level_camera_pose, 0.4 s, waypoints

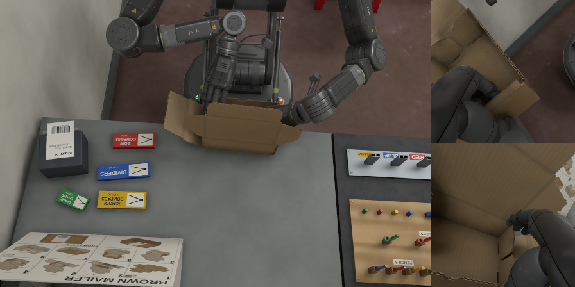R 57 1071 626, 1 97 -23, -34 -21 -92, 96, tips 15 -19 119, 21 113 120, 4 114 121, -12 114 118, -28 111 98. L 215 1143 579, 11 99 3, 97 -10 -23, 3, tips 15 -38 123, 18 -57 125, 3 -56 123, -12 -54 122, -27 -56 110. Base. Camera 1920, 3 91 41, 100 -3 0
R514768406501597477466479408096t500500500i500500500m500500500r500500500l500500500 L554786395511599503597490477003t500500500i500500500m500500500r500500500l500500500 B500500500

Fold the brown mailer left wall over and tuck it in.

R537764406498598481490481402096t500499500 L558786384511599504598490482000t504470484i502518492m501508496r501504498l499499500
